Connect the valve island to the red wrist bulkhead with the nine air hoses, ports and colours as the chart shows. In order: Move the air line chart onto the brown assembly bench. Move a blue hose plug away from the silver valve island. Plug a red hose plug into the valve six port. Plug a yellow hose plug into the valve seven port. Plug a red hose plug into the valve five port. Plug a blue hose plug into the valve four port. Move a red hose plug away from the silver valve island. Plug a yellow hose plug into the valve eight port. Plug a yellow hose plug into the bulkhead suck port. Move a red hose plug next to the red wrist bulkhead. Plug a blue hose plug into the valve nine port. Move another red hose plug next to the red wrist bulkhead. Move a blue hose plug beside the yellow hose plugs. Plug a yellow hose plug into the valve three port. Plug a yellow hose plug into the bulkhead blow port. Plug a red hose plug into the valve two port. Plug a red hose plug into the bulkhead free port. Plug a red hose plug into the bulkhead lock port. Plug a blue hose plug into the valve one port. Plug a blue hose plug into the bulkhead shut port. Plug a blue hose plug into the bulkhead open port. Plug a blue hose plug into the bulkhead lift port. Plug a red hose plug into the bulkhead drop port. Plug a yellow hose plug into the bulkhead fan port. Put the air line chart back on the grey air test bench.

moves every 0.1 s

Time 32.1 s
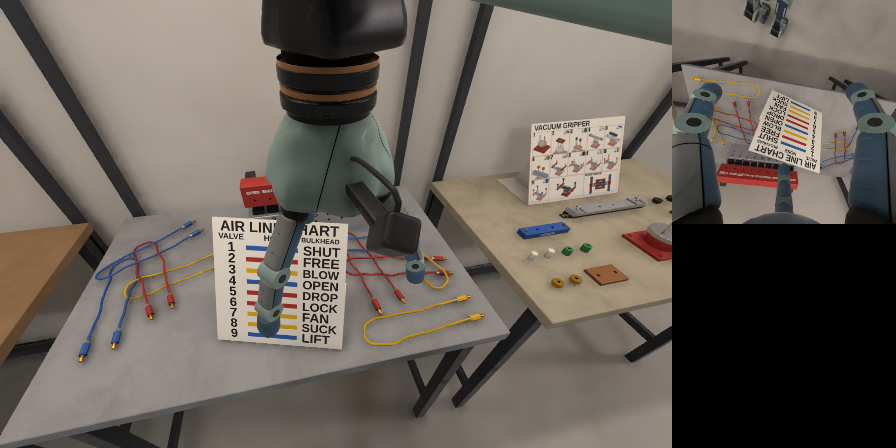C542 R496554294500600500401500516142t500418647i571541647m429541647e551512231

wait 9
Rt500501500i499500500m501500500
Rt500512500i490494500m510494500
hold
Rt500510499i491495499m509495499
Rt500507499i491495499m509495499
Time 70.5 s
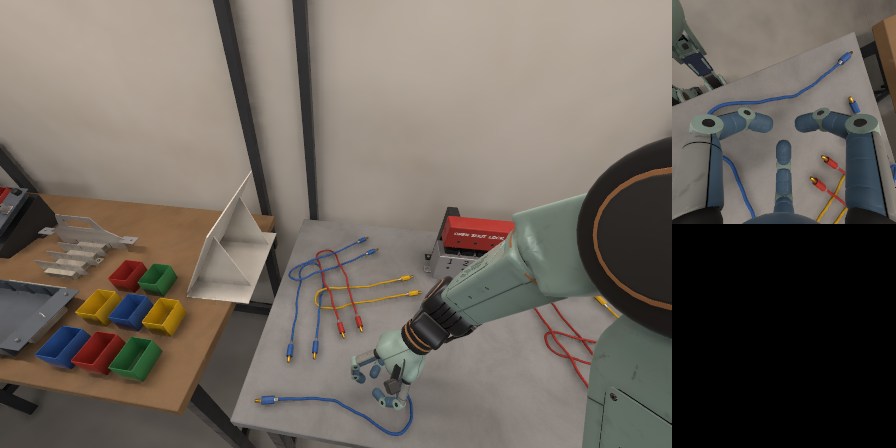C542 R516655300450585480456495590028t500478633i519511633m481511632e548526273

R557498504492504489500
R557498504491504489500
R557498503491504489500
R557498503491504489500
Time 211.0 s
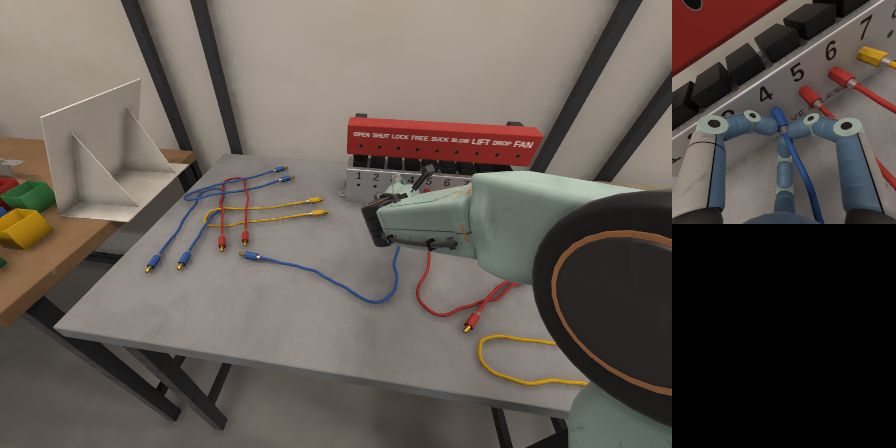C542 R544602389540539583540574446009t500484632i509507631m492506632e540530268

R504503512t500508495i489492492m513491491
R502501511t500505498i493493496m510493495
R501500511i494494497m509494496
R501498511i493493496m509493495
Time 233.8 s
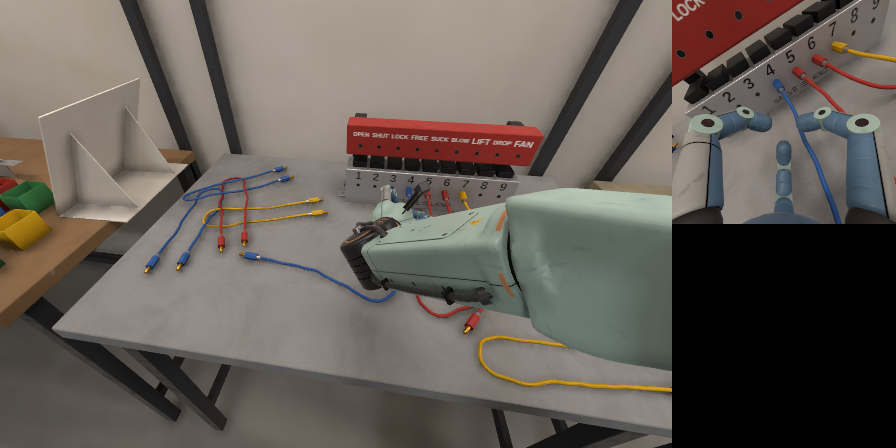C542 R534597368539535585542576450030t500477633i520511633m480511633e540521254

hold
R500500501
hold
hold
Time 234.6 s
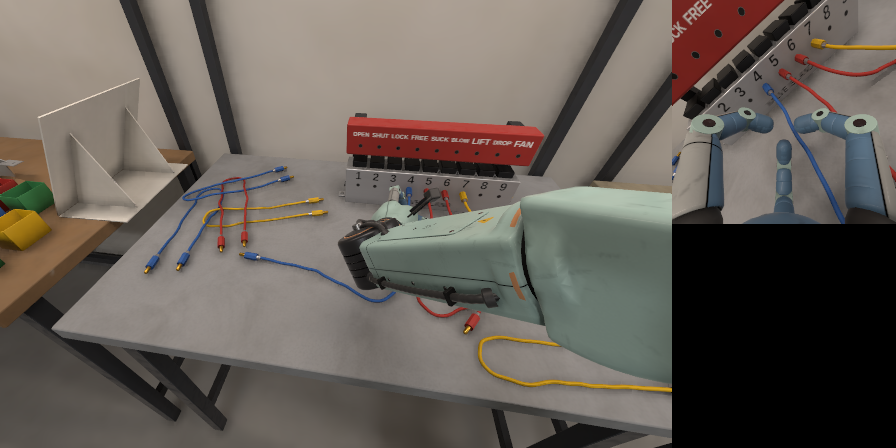C542 R537596363545538581522583448026t500478632i518511632m482511632e541520252

R510497485505518517500
R509498486505519517500
R509498488505519516500
R508498489506519516500
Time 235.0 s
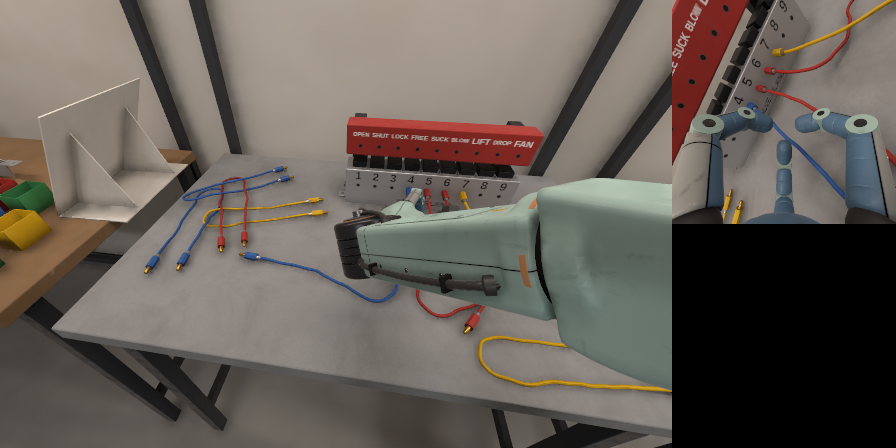C542 R541595357555545570486588455028t500478633i519511633m481511632e541519250

R507498490506518516500
R508498490506519516500
R508498490505520515500
R507498491505520515500
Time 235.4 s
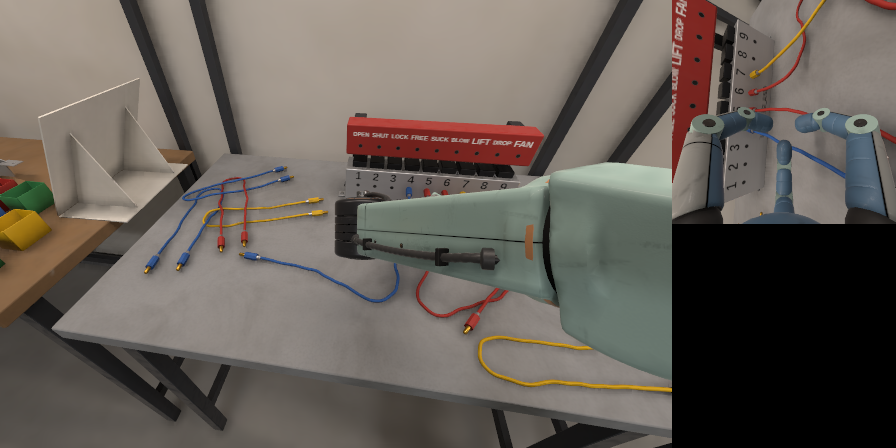C542 R545594352563553557454584472028t500478633i519511633m481511632e541519249

R506498492505519514500
R507498492506520514500
R507498492506521514500
R507498492505521513500
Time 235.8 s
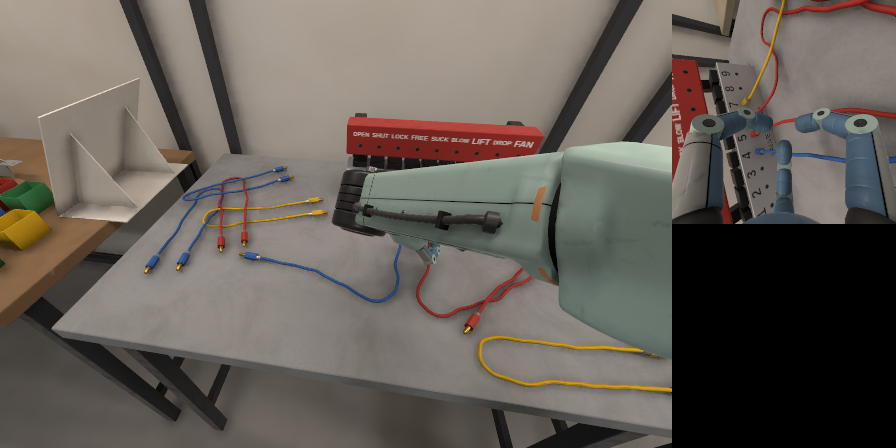C542 R548594348566562543432574498028t500478633i519511633m481511632e541519250

R507498492505521513500
R507498492505521513500
R506498493505521512500
R506499493505521512500
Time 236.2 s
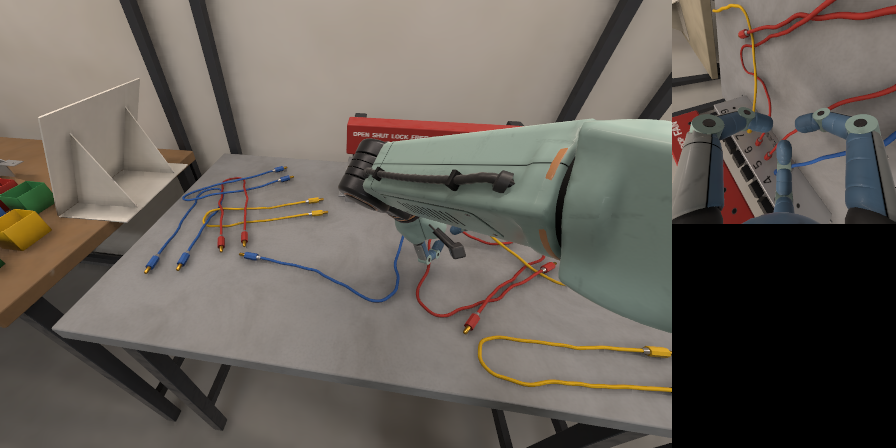C542 R550593344565570529424560523028t500478633i519511633m481511632e542520251

R507499493505522512500
R507498493504522512500
R508498492504523511500
R507498492504523511500
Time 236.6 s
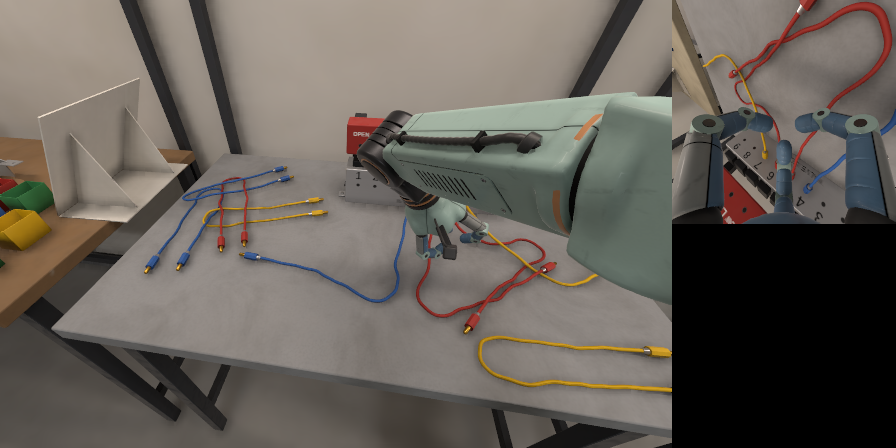C542 R553593340558581512429542557028t500478633i519511633m481511632e543520252

R507498493503522511500
R508498493502522510500
R508498493502523510500
R507499492502523510500
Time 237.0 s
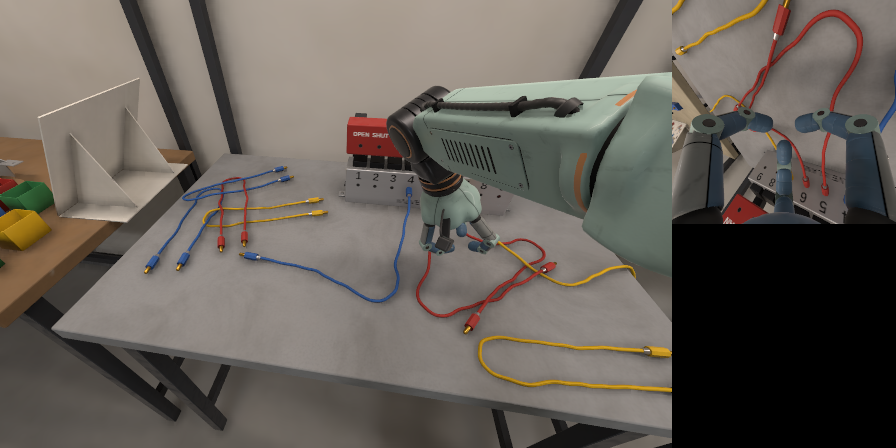C542 R556592336546589498448529580028t500478633i519511633m481511632e545521254

R507499492501523509500
R508499492501523509500
R508499492500524509500
R508499491499524509500
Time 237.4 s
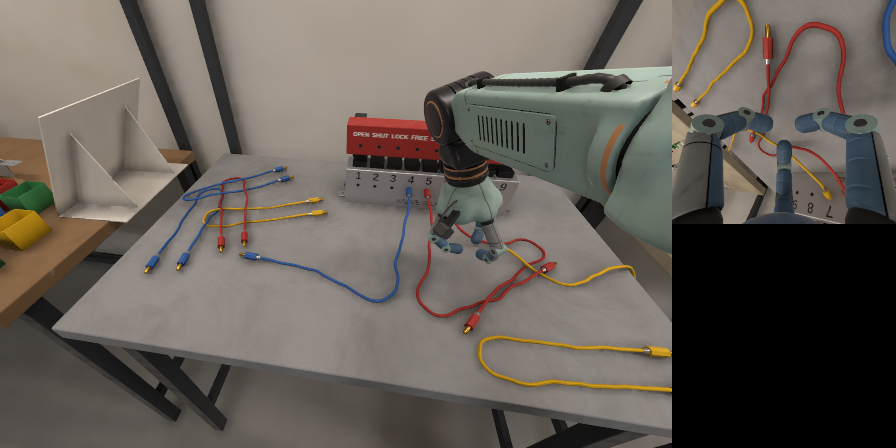C542 R558592332530594485476523594028t500478633i519511633m481511632e547522255

R509500491499524509500
R509500491498523508500
R508499490497523508500
R509500490497524508500
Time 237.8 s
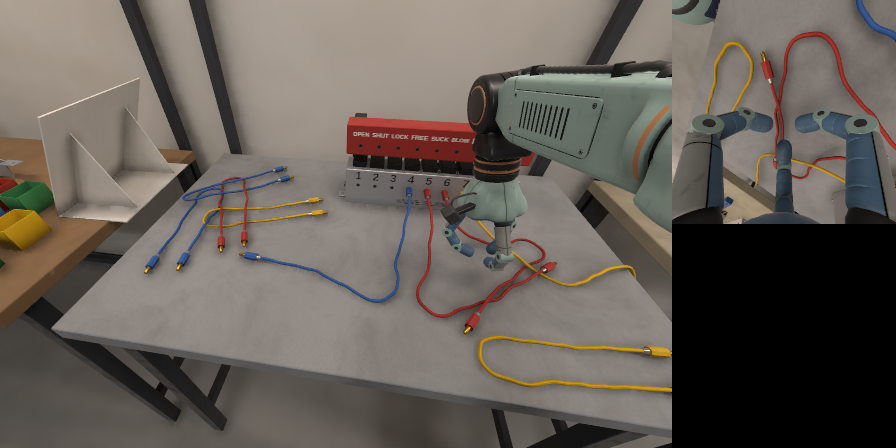C542 R561592327510596475508524597028t500478633i519511633m481511632e550522257

R509501490496524508500
R509502489495523509500
R509503489494523509500
R509504488493523508500
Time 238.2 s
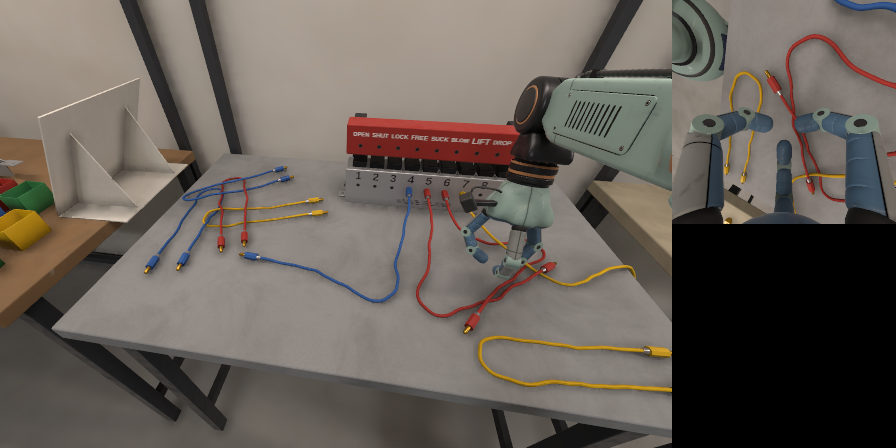C542 R565592322487594468538534586028t500478633i519511633m481511632e554523258

R507506489491522508500
R505510489489521509500
R502515492488520510500
R499517495488518510500
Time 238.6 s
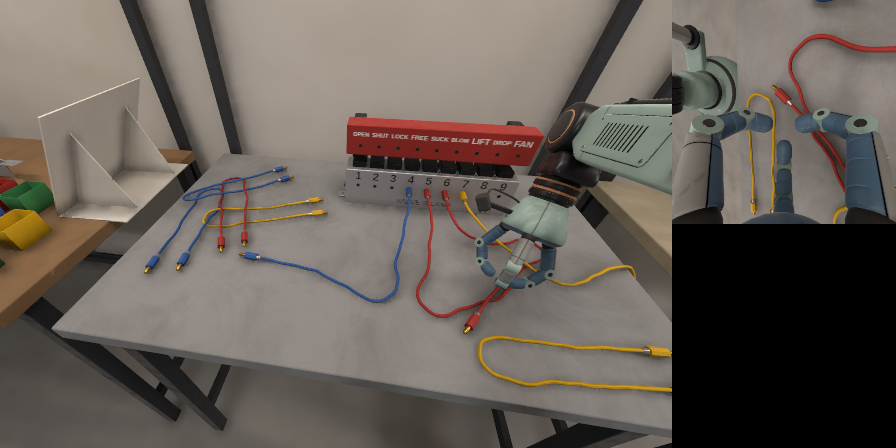C542 R565596318466586462555551567028t500478633i519511633m481511632e559526261

R498515497490513508500
R498511497492509506500
R498506498496505503500
R500502500499502501500
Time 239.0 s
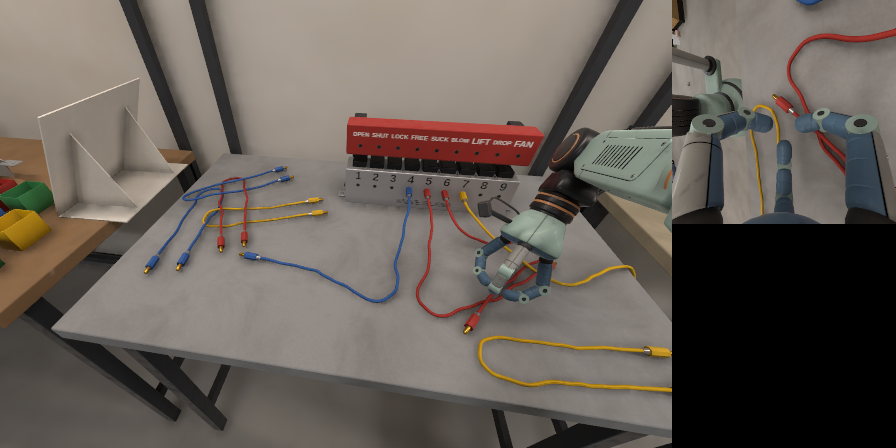C542 R564601317452578459558563551028t500478633i519511633m481511632e563530265

R500500500
hold
hold
R492506493503498499500
R485512485507496499500
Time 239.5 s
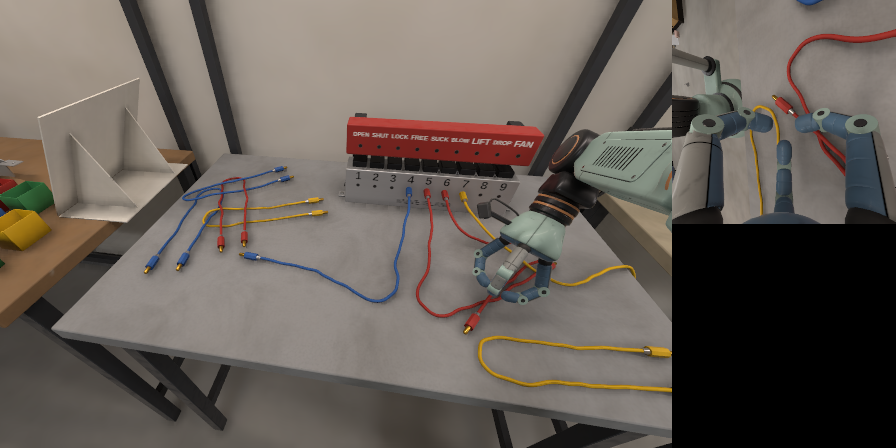C542 R563602316453578460558562553028t500478633i519511633m481511632e562528264

R483513482508496500500
R485513484508496500500
R490516490
R495518495
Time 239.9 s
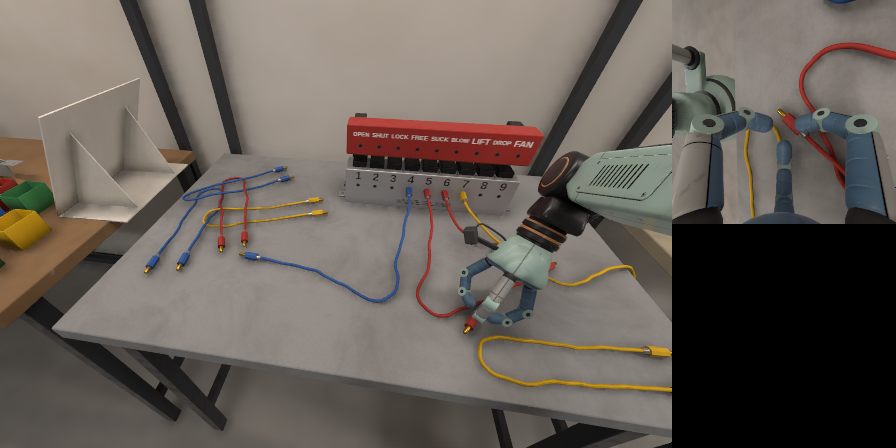C542 R557608310455582465555556562028t500478633i519511633m481511632e558523257

R499516499
R500512500
R500507500
hold
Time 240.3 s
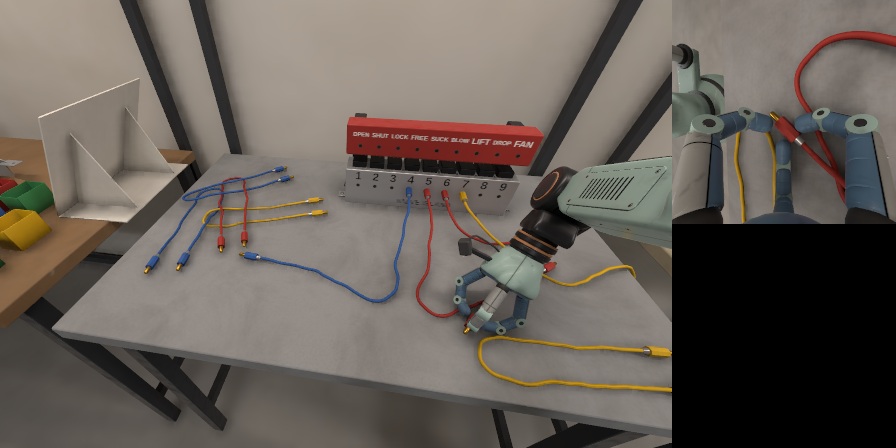C542 R556614309455583465555556562027t500478633i519511633m482510632e558524258

hold
R500501499t500505500i496498500m503499501
R501501499
R501503499i495498500m503499501
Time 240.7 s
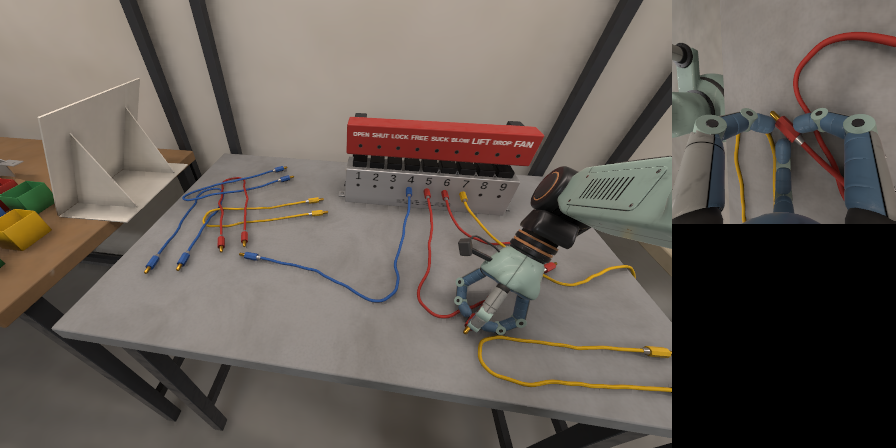C542 R557614309456583465556556562022t500482633i517509633m483508632e558524258

R500504500t500500499i499500499m501501500
R500504500500500500500t500504497i493497496m506498497
R499503500t500503498i495498497m504499498
R499499500m504500499
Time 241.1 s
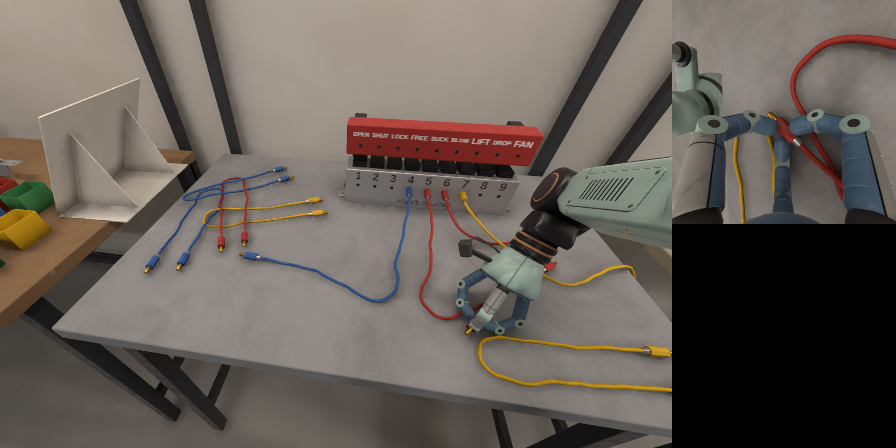C542 R557614309456583465556555562016t500484631i514507631m486506631e558524258

R499495500
R500491500t500502500i495498498m505499498
R500488500t500502499i494498497m506499497
R500485500t500503499m507498497
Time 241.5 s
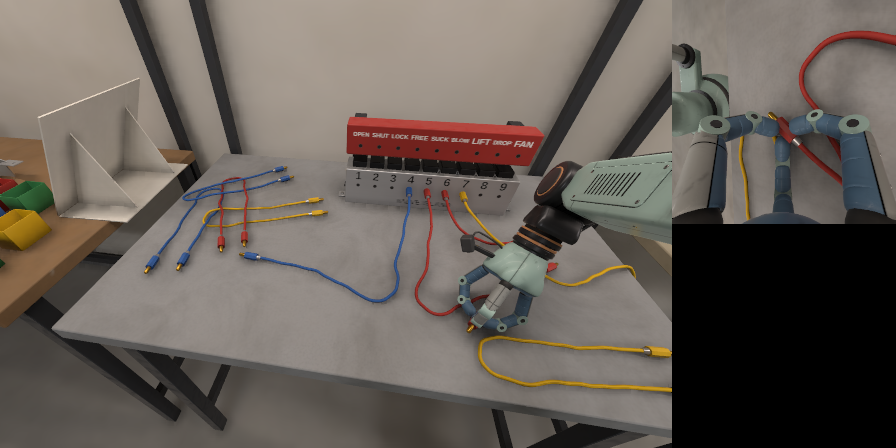C542 R557611309456583465556556562014t500486631i514507632m486506631e558523257

R500484500i493497496m507498496
R500489500t500502499i492497495m508497495
hold
Ri493498496m507498496
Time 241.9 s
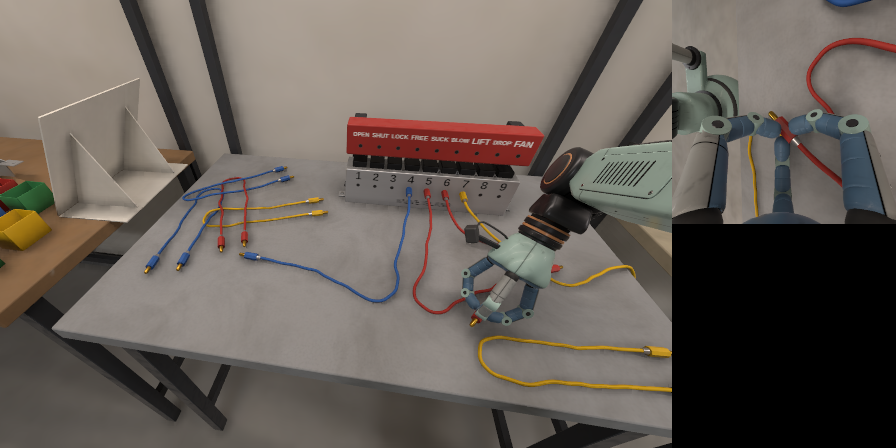C542 R557606309456583466556556562013t500488629i514506632m486506632e557522255

Rt500499501i494498497m507499496
Ri494499497m506500497
Rt500498502i495499497
hold
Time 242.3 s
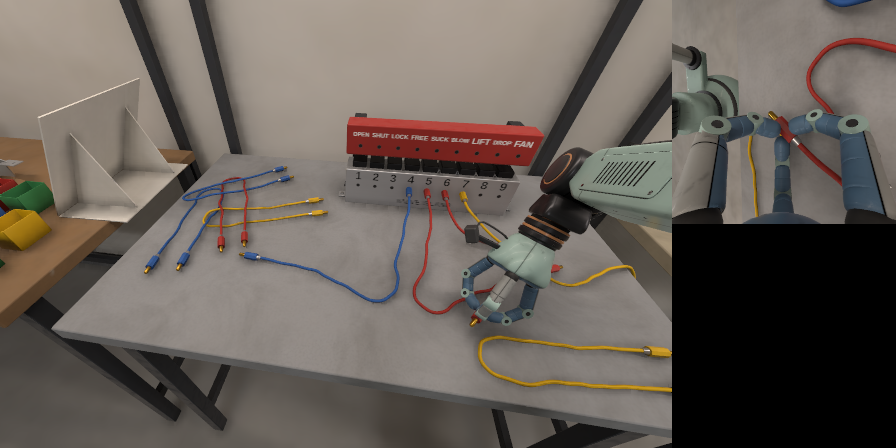C542 R557606309456583465556556562013t500487630i514506632m486506632e557522255

Rm505500497
Ri495500497
hold
Ri496500498
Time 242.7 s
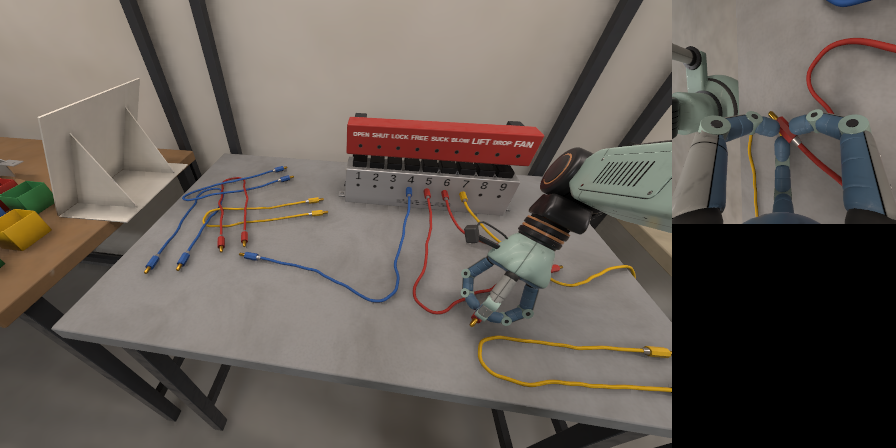C542 R557606309456583465556556562014t500486631i514507632m486506632e557522255

hold
R499499499500501500500t500501499i494498496m507499496
R494498499500506500500t500504498i490496494m510497494
R488495498500512500500t500505497i489495493m511497493
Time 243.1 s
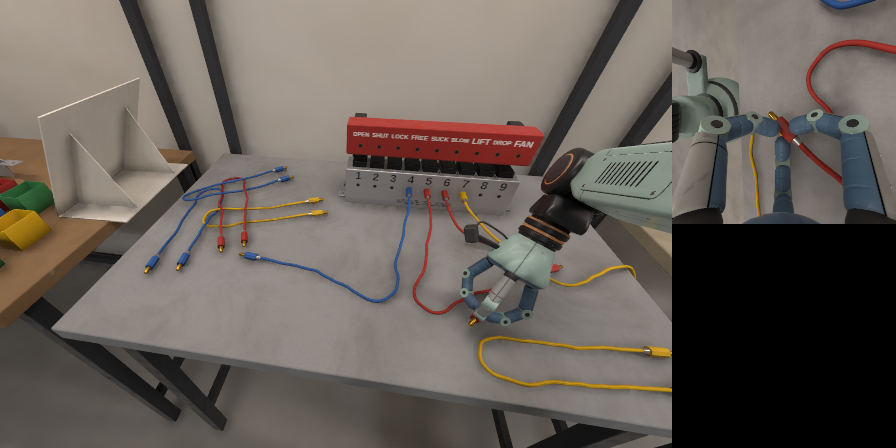C542 R555606309454583467558556559014t500487630i514507632m486506632e557522254

R481492497500518500500t500504498
R473490496500522500500t500502499i489496493
R464490497500523500500i488496492m512496492
R456491498499523501500t500502500i487496491m513496491
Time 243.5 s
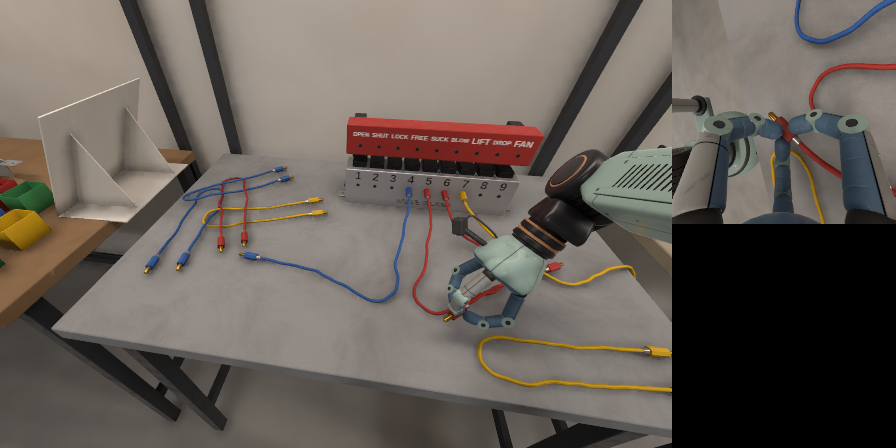C542 R543602308447583482574556539012t500489629i514506632m486506632e553517243

R451492499499522501500t500502499i486495490m514495490
R449493500499520501500t500502500
R447495500499516501500t500501500i486496490
R446499500499512501500m513496491
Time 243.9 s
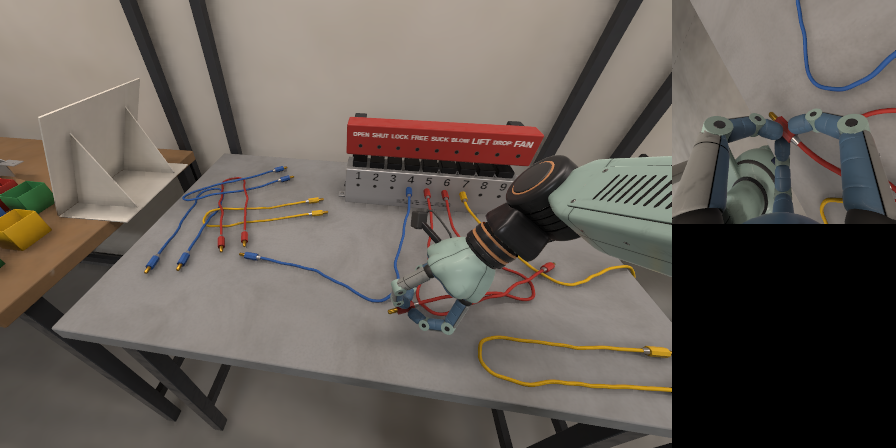C542 R521600309443582496581557515011t500490628i514505632m486506631e549513232

R447502501499508502500t500500501i486497490
R446504500499505502500
R447506500499503502500m513497491
R447508500499502502500i486498490
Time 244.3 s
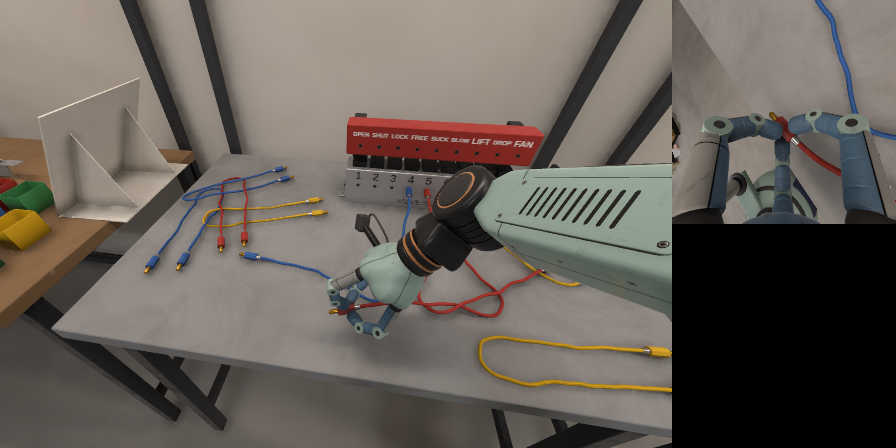C542 R498601309442581500581558506011t500489629i514506632m486506631e550513233

R448511500498502502500t500500501
R450513499498502502500
R458517499499502501500
R467519499500502501500t500500501
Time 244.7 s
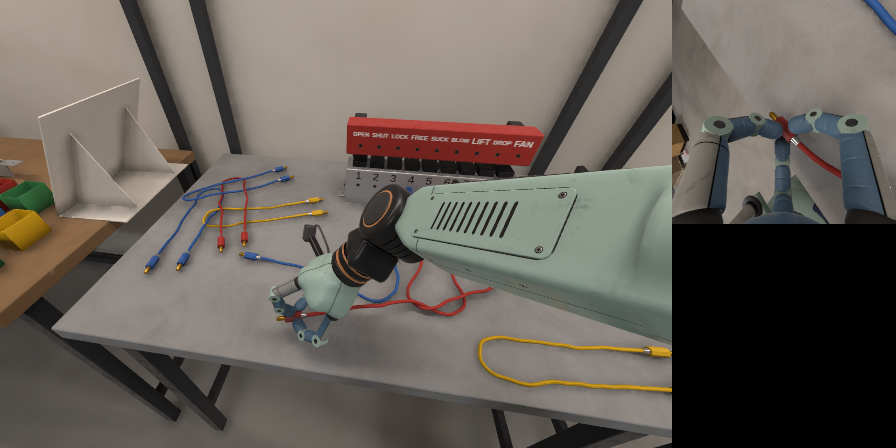C542 R479606309441581499581559502012t500489629i514506632m486506631e546515240

R483518500
R495514500t500499501i486499491
R500508500
hold
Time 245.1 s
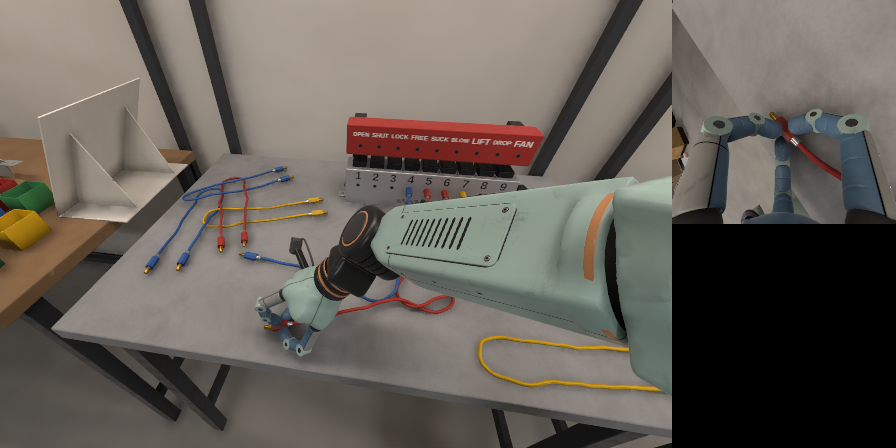C542 R472613309440580500580560501012t500488630i514506632m486506631e544517244

Rt500498502i487500492m511498493
Rt500497503i488500493
Rm510499493
Rt500499501
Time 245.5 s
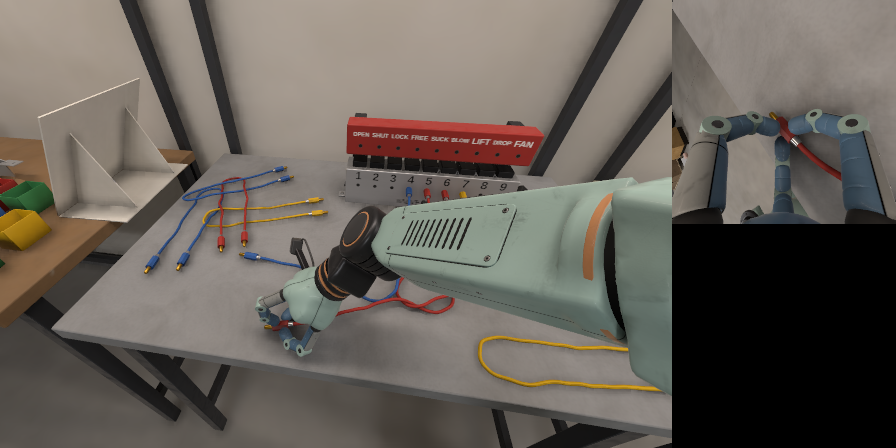C542 R472613309440580500580560501014t500486632i514506632m486506631e544517244

Ri489500493
Rt500501499m510498494
hold
Ri494500497m506499497
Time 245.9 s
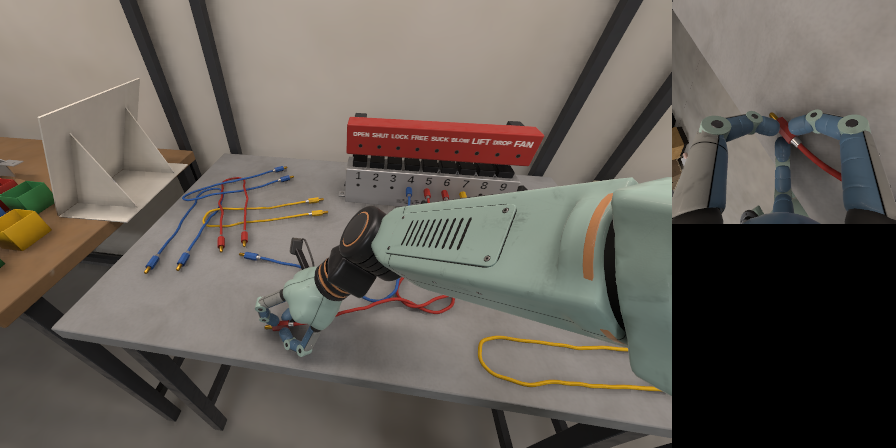C542 R472613309440580500580560501014t500486632i514506631m486506631e544517244

Rt500500501i499500500m501500500
Rt500497501i502501500m498501500
Rt500495501i504502500m496502500
Rt500492500i506504500m494504500
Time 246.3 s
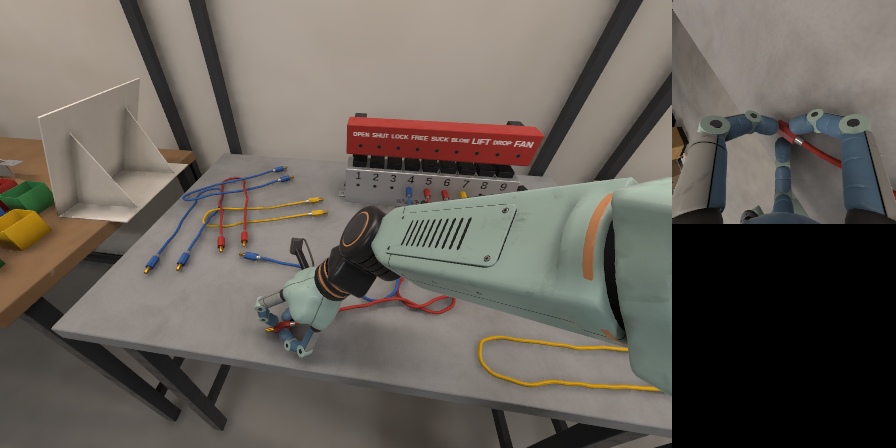C542 R472613309440580500580560501017t500485632i515507632m485507632e544517244

Ri505504501
Rt500496500i503503501m498503501
hold
hold
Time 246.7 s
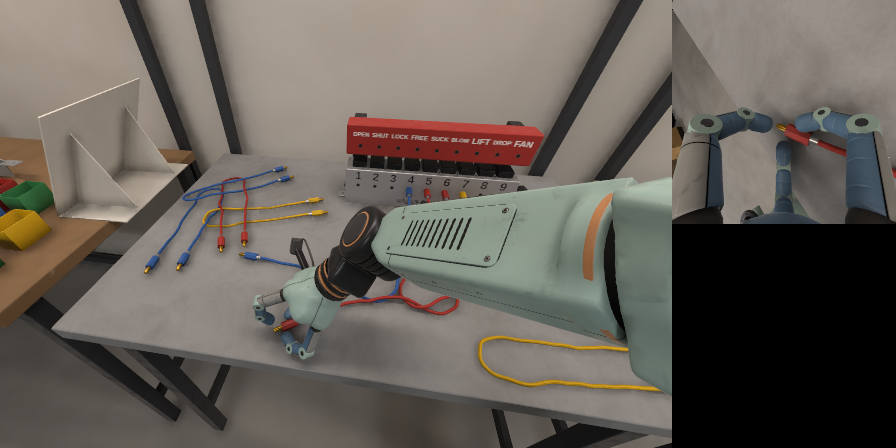C542 R472613309440580500580560501029t500477632i520511632m480511632e544517244

hold
hold
hold
R500499500
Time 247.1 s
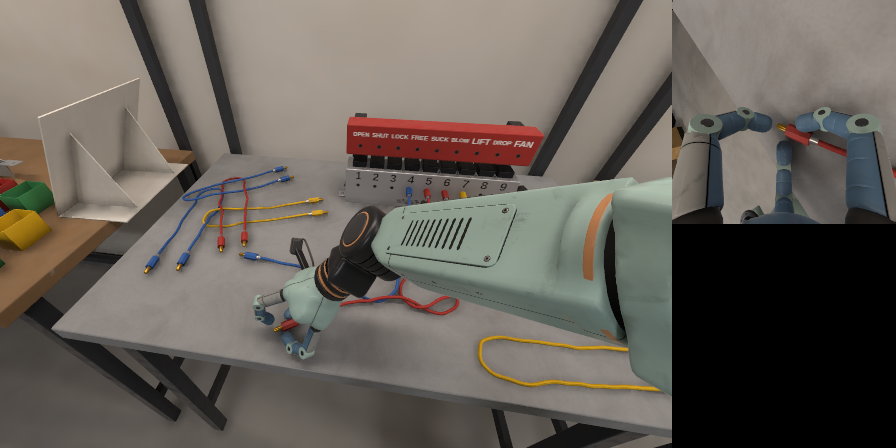C542 R472613309440580500580560501030t500477633i520511632m480511632e544517244

R500495500
R500488500
R500480500
R500473500
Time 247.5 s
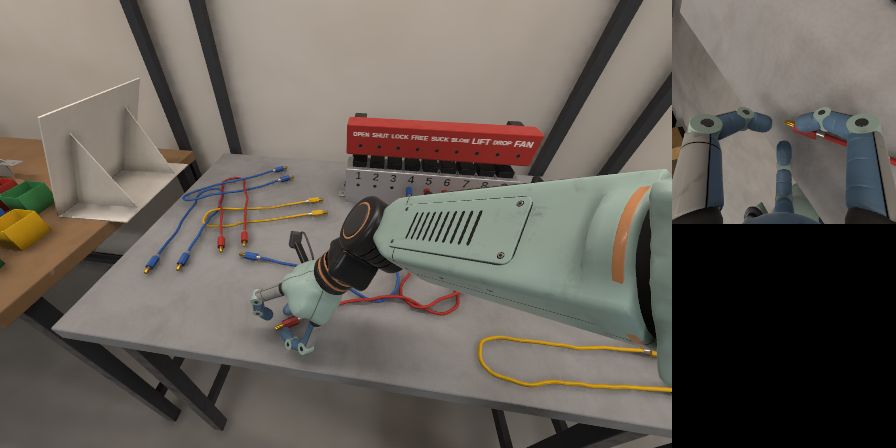C542 R472608309440580500580560501030t500477633i520511632m480511632e545516242

R500469500
R500473500
R499487500
hold
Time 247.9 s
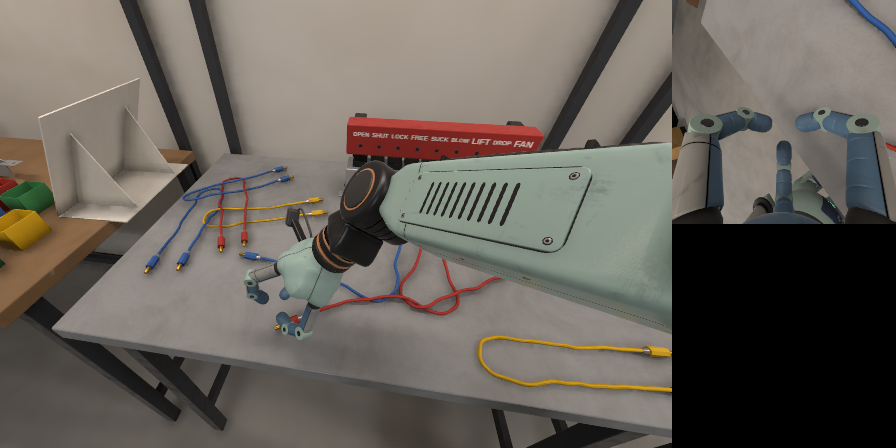C542 R472598309440580500580560501030t500477633i520511632m480511632e547515238

hold
hold
R513499502500502499500t500501500i499500500m501500500
R526498505501503496500
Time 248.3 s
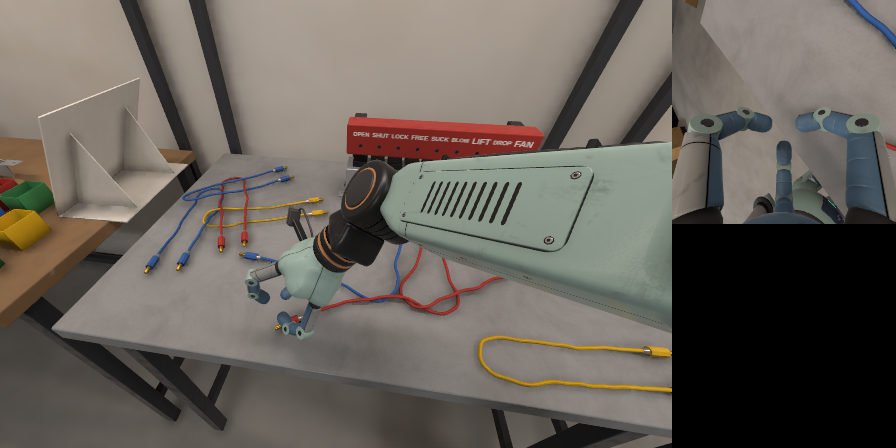C542 R474598309441581501581559500030t500477633i520511632m480511632e548514237

R541497507502504493500
R550496510503506490500
R555495510503508487500
R557495510504509485500
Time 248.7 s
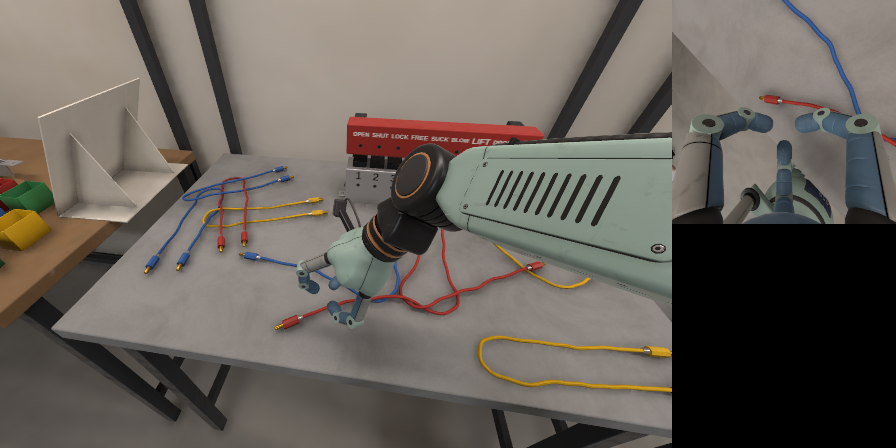C542 R492596313450586507586550496028t500478633i519511632m481511632e551513230

R556496511504509484500
R556496511504510483500
R555496511505511482500
R556495511505512481500
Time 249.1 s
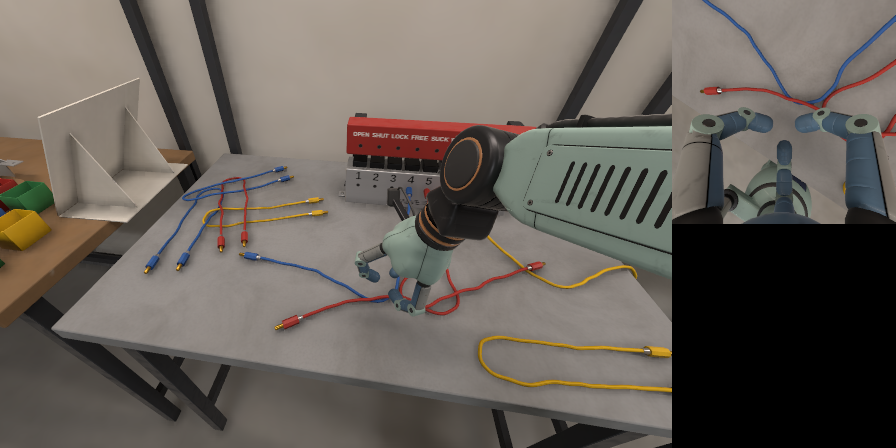C542 R521595318476595519595527483028t500478633i519511632m481511632e551512223

R556495511505512481500
R555496512505511480500
R555496511505511480500
R555496511506511481500
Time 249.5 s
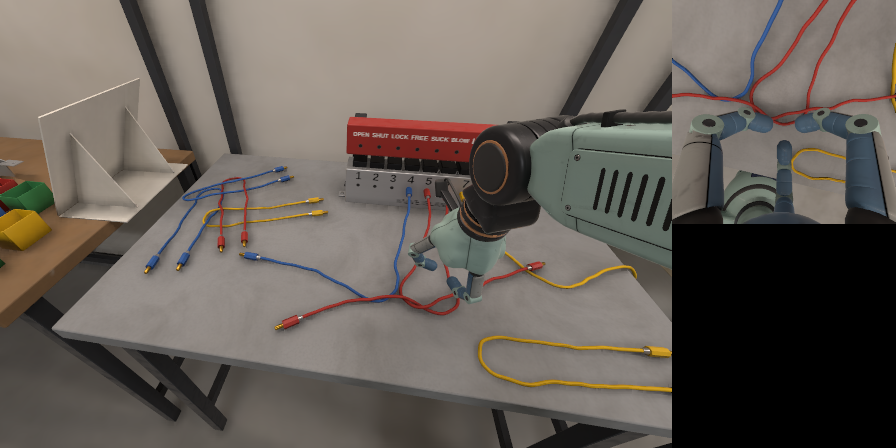C542 R543593322503596526595505470028t500478633i519511632m481511632e551512222

R555496511506511482500
R556497512505511482500
R556497513504510483500
R555499512504509484500
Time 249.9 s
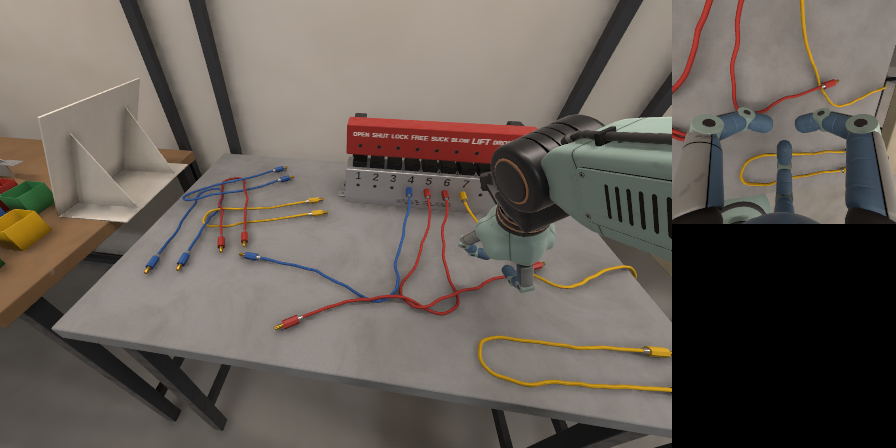C542 R568591326532590530588484454028t500478633i519511632m481511632e550512225

R555503511504508486500
R549509511504507488500
R534517510503505491500
R517522507502503493500
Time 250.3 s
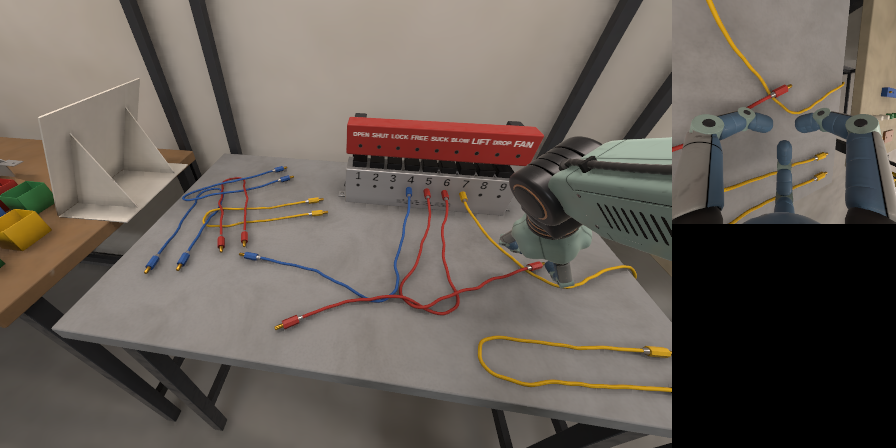C542 R592595331552580529577471443028t500478633i519511632m481511632e549513233

R506515503
hold
hold
hold
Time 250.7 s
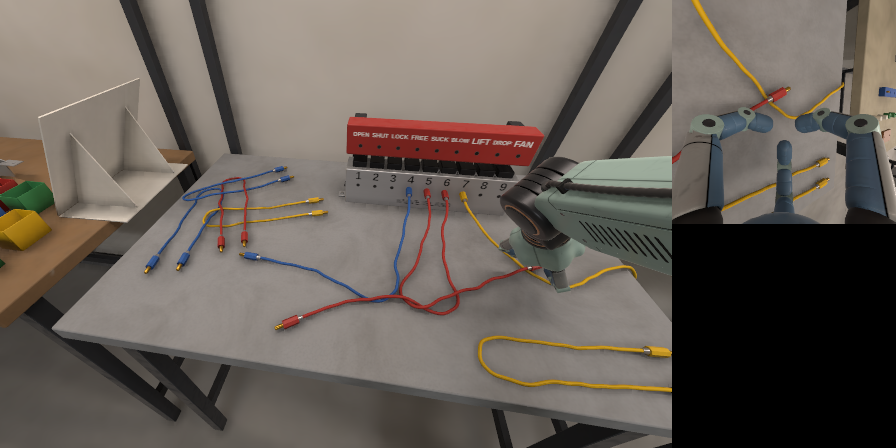C542 R594598332555578530575469442028t500478633i519511632m481511632e550514235

R506506506498504501500
R512512512496507502500
R514514516496507502500
R513513514496507502500
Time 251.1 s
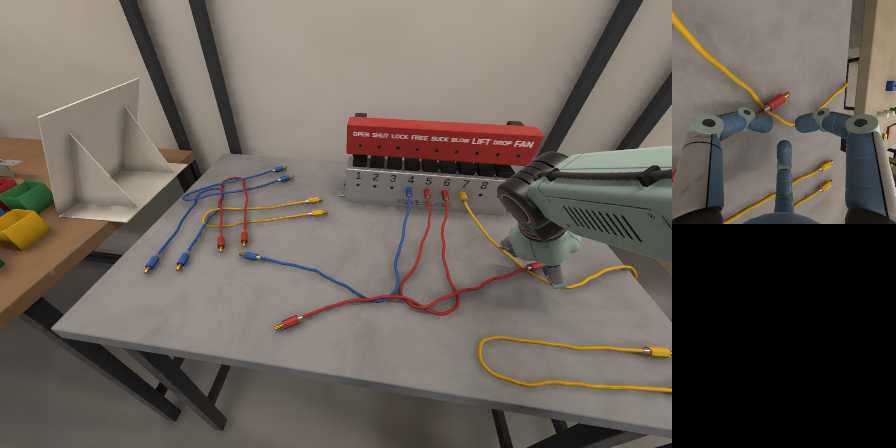C542 R598603336555581521571468438028t500478633i519511632m481511632e551517244

R513513513496508502500
R513514514496507501500
R509517509498504501500
R505518503
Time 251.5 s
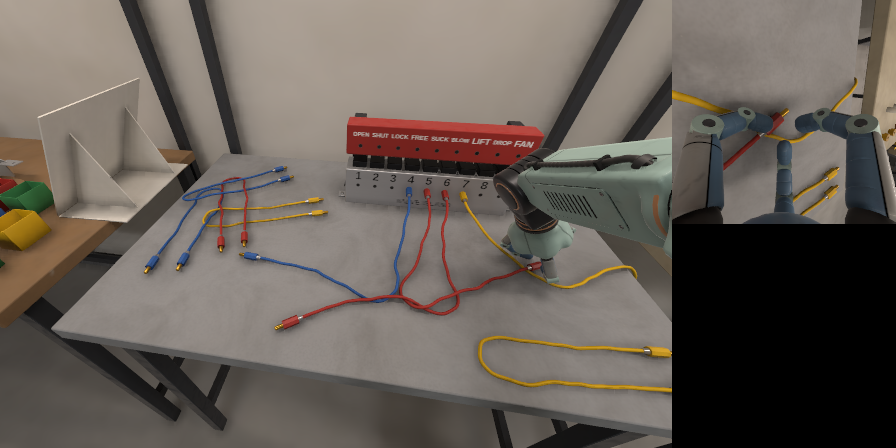C542 R603609341555583512566466433028t500478633i519511632m481511632e554522255

R502515500
R500512500
R500507500
hold
